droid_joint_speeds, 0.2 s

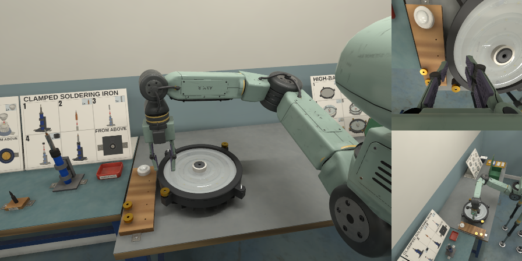R joints 4 106 -80 100 -72 97 98, 553 365 118, 0 -1 -100, 1 -100 1, 39. Torso joints 588. Base. Camera 51 324 493, 88 -11 -47, -14 -99 -4

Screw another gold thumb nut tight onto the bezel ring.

[-0.76, -0.12, -0.03, -0.43, -0.17, 0.10, -1.58, 0.68, 0.007, 0.000, 0.000, 0.00]
